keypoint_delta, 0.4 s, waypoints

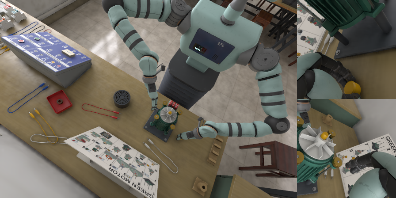R 110 643 315, 0 100 -1, 24 -1 -97, 81, tips 13 -11 103, 21 89 104, 5 89 105. L 339 867 176, 0 100 0, 97 0 24, 17, tips 13 -24 104, 20 -53 106, 5 -55 105. Base. Camera 1659, 13 89 44, 99 -15 0

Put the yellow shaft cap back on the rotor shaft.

R432518540500500502500501502t500500501i500499500m500500500 L500496500486501496515501504t501495499i499505498m500501499 B500500500
